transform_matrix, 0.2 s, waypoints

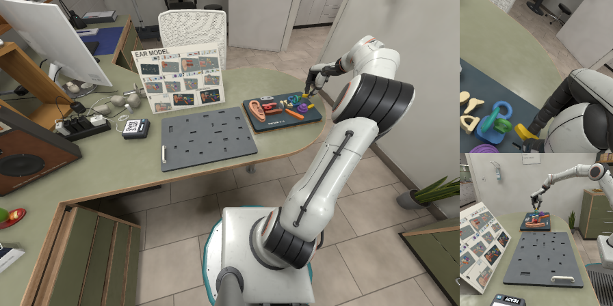R 748 -273 93, 2 2 -100, 98 21 2, 0, tips 21 51 177, 23 79 178, 9 64 89, -14 60 79, -31 60 72. Camera 13 155 602, 56 0 -83, 0 -100 0
matrix: -0.212 0.977 0.021 0.748 0.977 0.212 0.016 -0.273 0.011 0.024 -1.000 0.093; gripper: 0.000; thumb: 0.021 0.051 0.177; index: 0.023 0.079 0.178; middle: 0.009 0.064 0.089; ring: -0.014 0.060 0.079; little: -0.031 0.060 0.072

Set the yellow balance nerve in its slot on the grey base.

matrix: -0.212 0.977 0.027 0.748 0.977 0.212 0.017 -0.272 0.011 0.030 -0.999 0.088; thumb: 0.022 0.064 0.173; index: 0.025 0.066 0.174; ring: -0.014 0.061 0.079; little: -0.030 0.059 0.072
